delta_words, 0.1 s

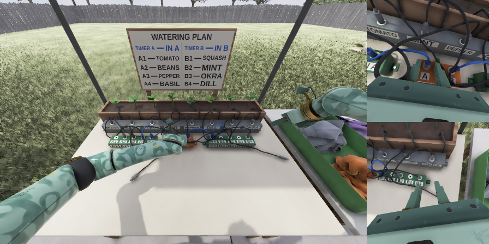R 426 377 402, -16 86 48, 94 -1 34, 34. L -43 510 433, -1 65 76, 100 1 0, 34. Base. Head 0 43. Camera 574, 0 68 73, 100 0 0

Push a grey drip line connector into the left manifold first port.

R right 0 L up 10 near 10 open 1 B500500500
